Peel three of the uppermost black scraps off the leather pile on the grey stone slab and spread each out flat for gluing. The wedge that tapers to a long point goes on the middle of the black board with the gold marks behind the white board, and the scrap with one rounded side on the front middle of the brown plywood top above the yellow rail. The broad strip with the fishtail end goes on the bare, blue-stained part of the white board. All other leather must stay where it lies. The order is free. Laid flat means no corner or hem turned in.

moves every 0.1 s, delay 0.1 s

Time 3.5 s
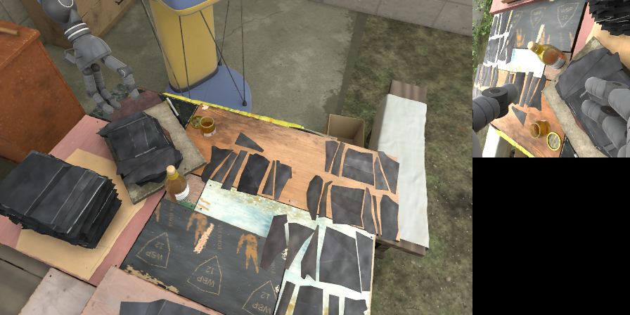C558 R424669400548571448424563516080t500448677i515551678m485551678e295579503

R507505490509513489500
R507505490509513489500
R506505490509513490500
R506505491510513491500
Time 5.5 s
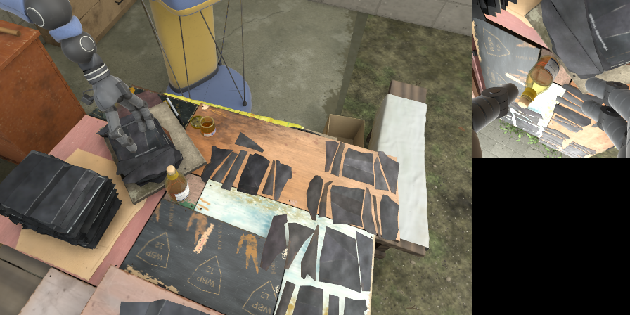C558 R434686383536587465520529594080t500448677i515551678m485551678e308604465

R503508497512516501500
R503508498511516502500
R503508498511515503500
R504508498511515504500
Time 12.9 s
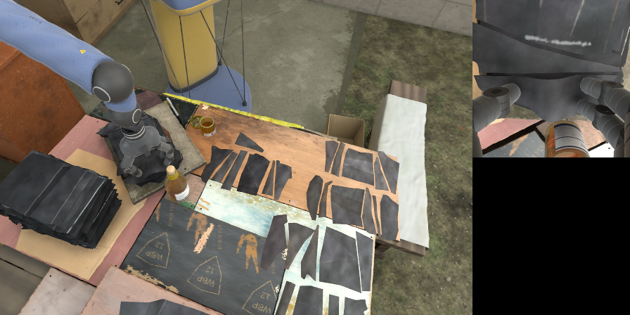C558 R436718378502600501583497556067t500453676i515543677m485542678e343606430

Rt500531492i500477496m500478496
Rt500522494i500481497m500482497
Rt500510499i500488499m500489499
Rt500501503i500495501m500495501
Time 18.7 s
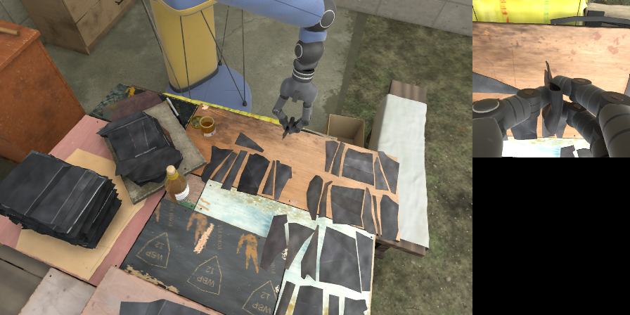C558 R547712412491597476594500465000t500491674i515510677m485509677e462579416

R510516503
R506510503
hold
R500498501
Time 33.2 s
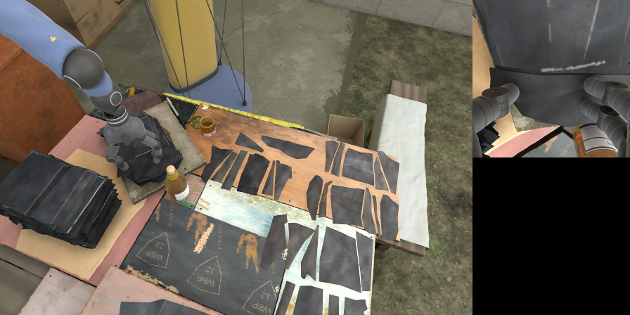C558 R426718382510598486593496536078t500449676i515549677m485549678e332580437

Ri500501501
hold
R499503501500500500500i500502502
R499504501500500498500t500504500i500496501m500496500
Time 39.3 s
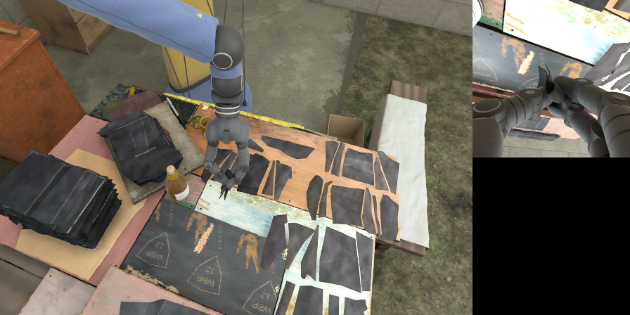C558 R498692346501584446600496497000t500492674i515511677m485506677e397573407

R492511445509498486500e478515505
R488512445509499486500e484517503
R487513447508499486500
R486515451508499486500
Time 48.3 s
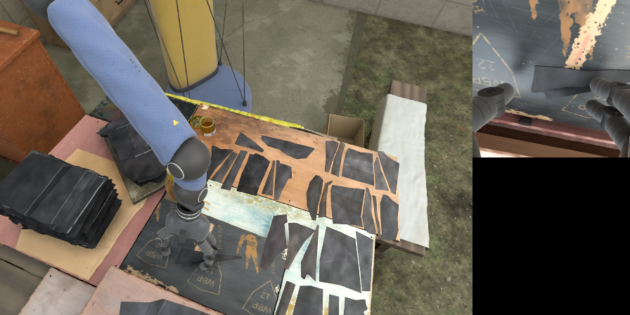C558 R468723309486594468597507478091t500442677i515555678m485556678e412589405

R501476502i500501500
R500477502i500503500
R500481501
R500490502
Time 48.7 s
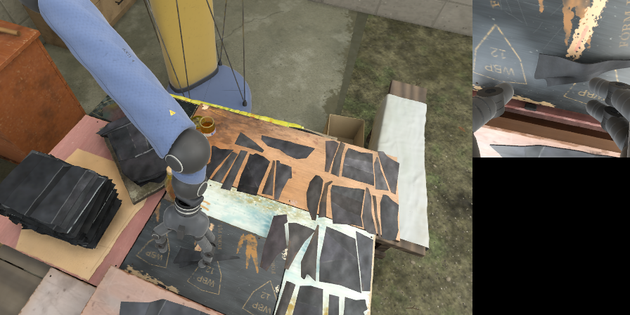C558 R468715309485593468597508478092t500442677i515556678m485556678e410584405

hold
hold
hold
hold
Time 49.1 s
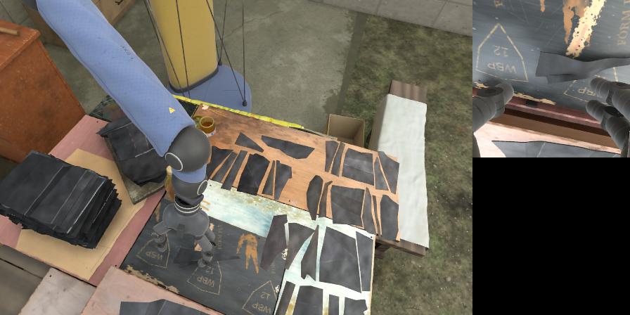C558 R468714310485593468597508478092t500442677i515557678m485556678e410584405

R500497501
R500497501e509500499
R500496501e508500499
Re507503499
R500498502
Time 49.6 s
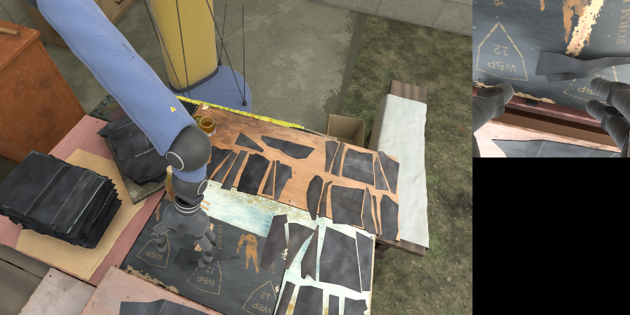C558 R468714309485593468597508478092t500442677i515557678m485556678e410583405

hold
hold
R500488508499498500500t500508500i500492500m500492500
R499476515498497500500t500512500i500488500m500488500
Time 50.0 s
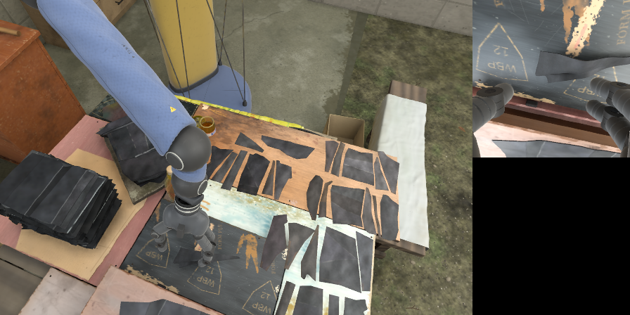C558 R468713310485593467597508479090t500443677i515556678m485555678e409582405

R498463523497495499500t500511500i500488500m500488500
R498456528496494498500t500503500i500497500m500497500
R497452532496493498500t500513498i500490499m500490499e458477508
R496452534496493499500t500503500i500497500m500497500e460478510
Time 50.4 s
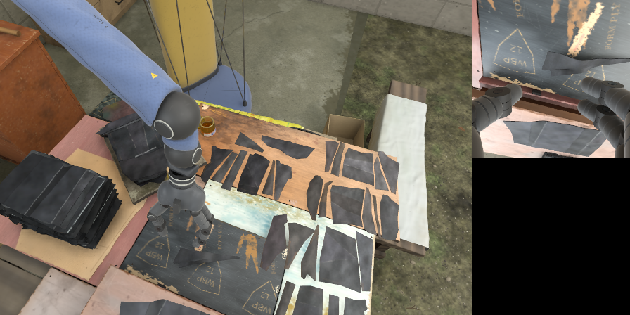C558 R467696321490591461599505487068t500454677i515545678m485545678e391572408

R493456538495492499500t500511498i500491499m500491499e457482512
R489462542495492499500t500496500i500502500m500502500
R482471546495492499500
R478479549495492499500t500494501
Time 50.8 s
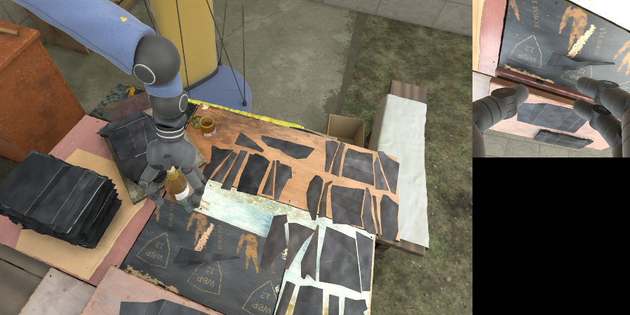C558 R463680337496588453600503498061t500458676i515541678m485541678e370566415

R474488552496492499500e444505526
R472493552496492499500e444509529
R471498552496492499500e444513532
R470499551496493499500
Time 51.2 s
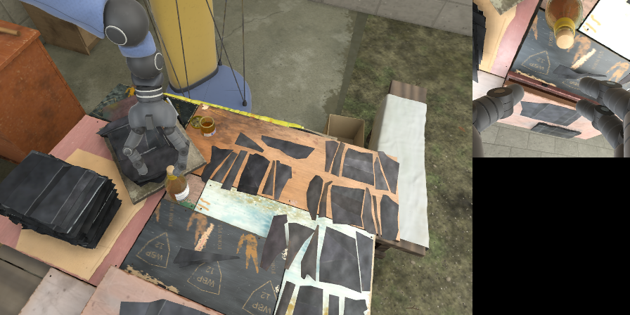C558 R451677358504584446600501510065t500455676i515543678m485543678e347569427

R470501552496493499500
R469501551496493498500
R469504550496492498500
R469507549497493499500
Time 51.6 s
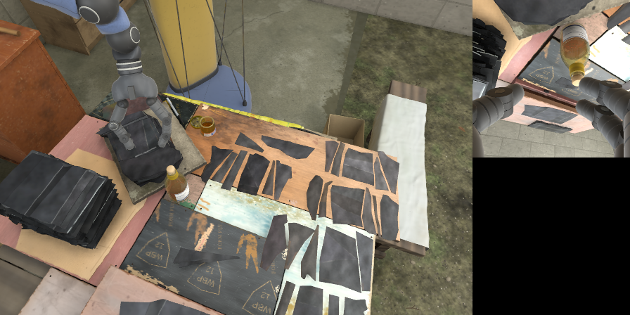C558 R439678378512581442598500520065t500455676i515543678m485543678e324578445

R469510547504493502500
R470512545512493505500
R470515542516494506500
R470517541517494507500e484508521
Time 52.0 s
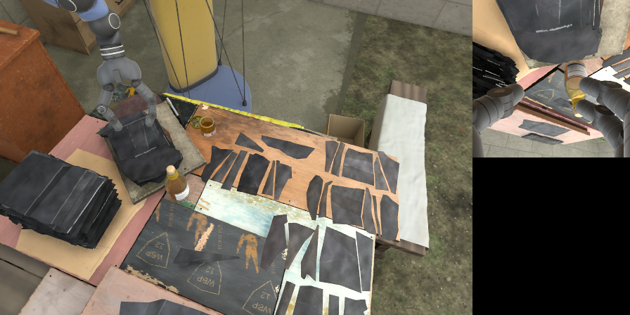C558 R426683397513587453595502530065t500455677i515543678m485543678e311583460

R469520541518494507500e485510519
R469520540518494507500
R468522540517494507500
R470522538517495507500
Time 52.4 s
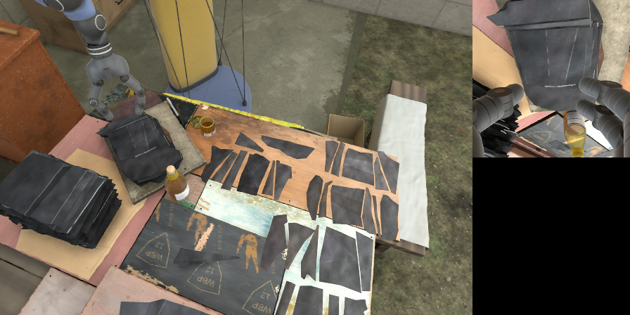C558 R412692414508597475592503539065t500455677i515543678m485543678e306586467

R475523532516495507500
R482524524515495506500
R489524514512496505500
R495521507509498504500
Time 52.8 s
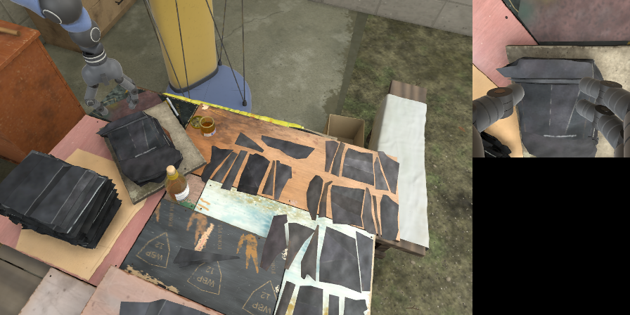C558 R404703425501600495589502546065t500455677i515543678m485543678e307585465

R498512503505499502500
hold
hold
hold
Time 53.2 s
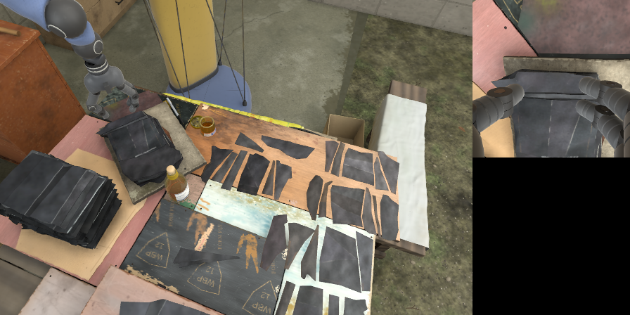C558 R403706426499600500588501547065t500455677i515543678m485543678e309584462

hold
R501499500
R501500500
R502500500
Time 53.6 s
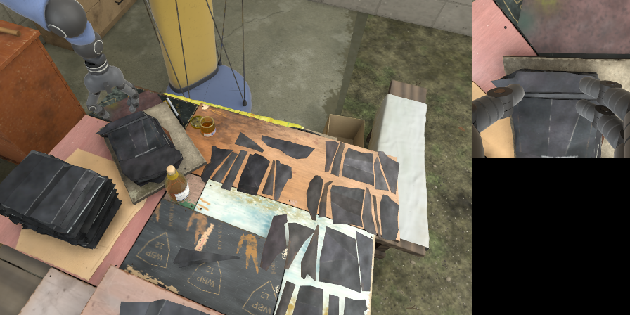C558 R404707425499600500588501547065t500455677i515543678m485543678e310584461

R501500501
hold
hold
hold
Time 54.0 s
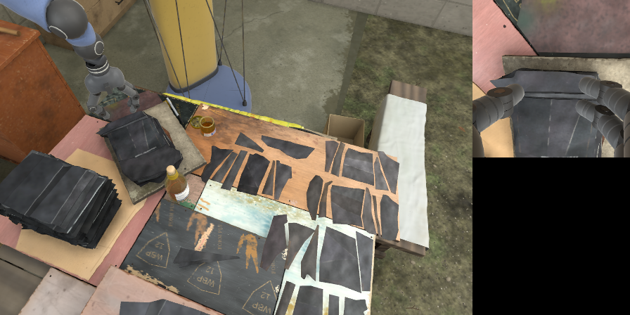C558 R404707425499600500588501547065t500455677i515543678m485543678e310584461

R502508502
R503517503500500499500
R502519503
R501516502
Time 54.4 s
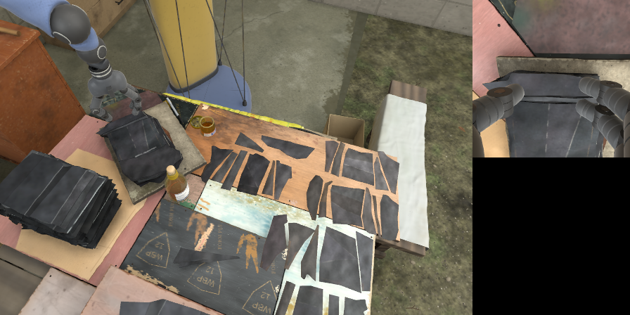C558 R405713426500600500589500547065t500455677i515543678m485543678e312583459

R501512502
R500511502
R500510502
R500509502
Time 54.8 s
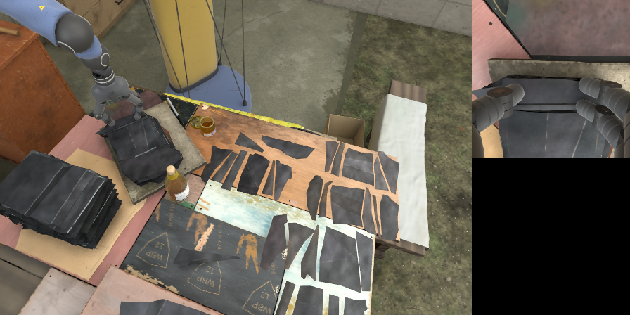C558 R405718426500600500588500547065t500455676i515543678m485543677e313583457

R499506501m500501501
R499506501
Ri500502501m500502502
hold
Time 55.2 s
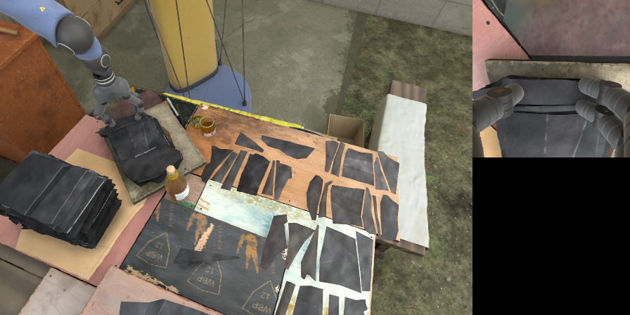C558 R405718426501600500588500547065t500455676i515542677m485542677e313583457

Rm500503502
R499506501501500500500i500502501
R500507501501500499500t500504501i500497501m500497502
Rt500505500i500495500m500496501
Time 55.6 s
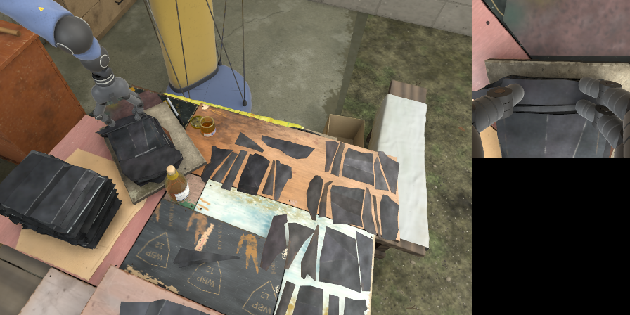C558 R405718426502600500588499547065t500455676i515542678m485542678e312583458

Rm500495500
R500508501t500501500i500495500m500495500
Ri500495500m500499500
Rt500500501i500495500m500500501
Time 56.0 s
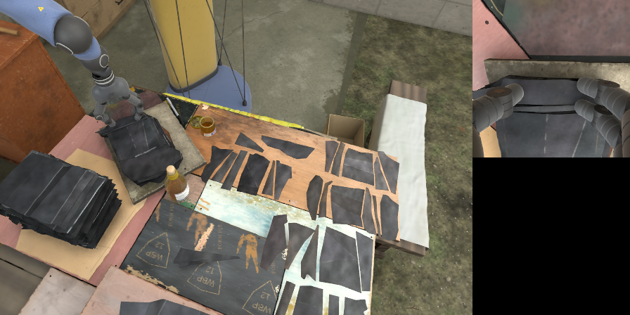C558 R405718426502600500588499547065t500454676i515540678m485541677e313583458

Rt500505500i500496499m500497500
Rt500517497i500487497m500488498
Rt500528493i500479495m500480496
Rt500532492i500478495m500477496
Rt500527493i500481496m500477496
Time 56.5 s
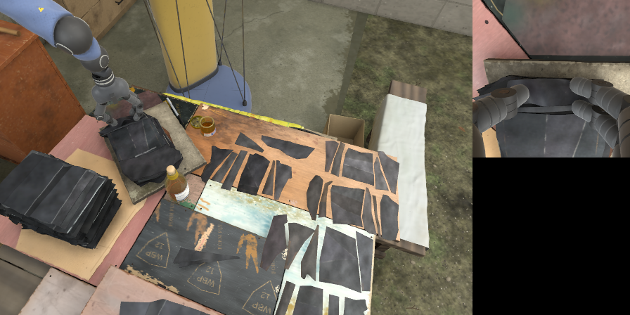C558 R405719426502600500588498547034t500472672i515525675m485531675e313583457

Rt500516497m500483498
Rt500505501i500493500m500489500
Rt500497504i500499502m500494502
Rt500495504i500501503m500496502
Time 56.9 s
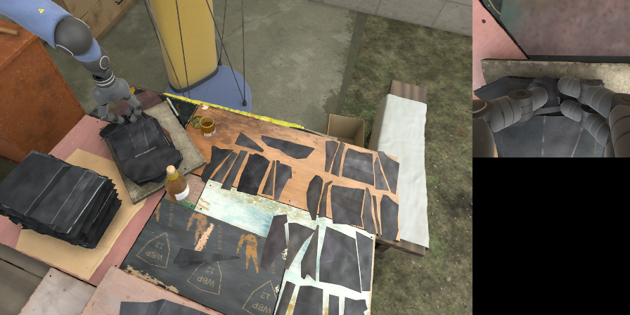C558 R405719426502600500588498547014t500483671i515517674m485523675e313583458

Rt500494504m500497502
Rt500494503i500502502
Rt500496502i500501501m500497501
R500504501500501503500t500504499i500494499m500490498
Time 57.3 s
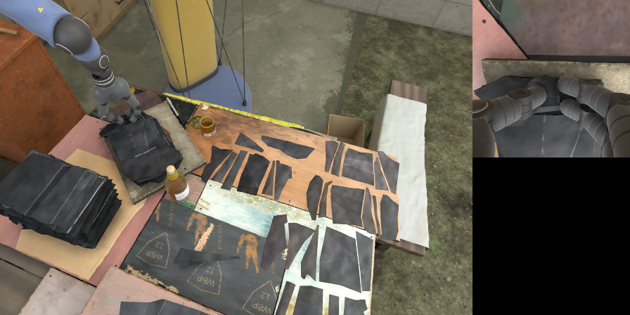C558 R405719426503600500588497547015t500482673i515517676m485522676e312583458

R503502503499501504500t500514495i500487496m500483495
R505501503500500505500t500519492i500483494m500479493
R506501503502500506500t500518492i500485494m500481494
R508499503504500507500t500515493i500485494m500486496
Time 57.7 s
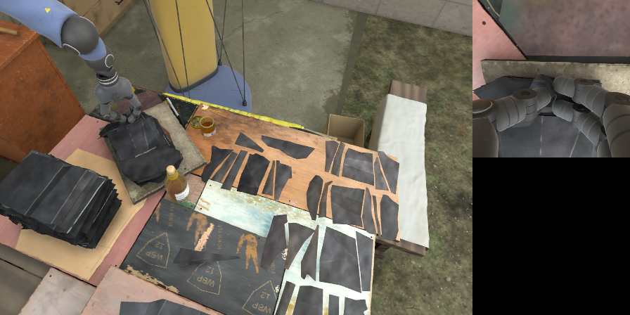C558 R407719427497600501588502547000t500490671i515510674m485509673e317583452

R509498504505500508500t500514494
R510499505505500509500i500485495m500490497
R511499505505500509500t500515493i500485494m500491497
R510499506t500516493m500491497
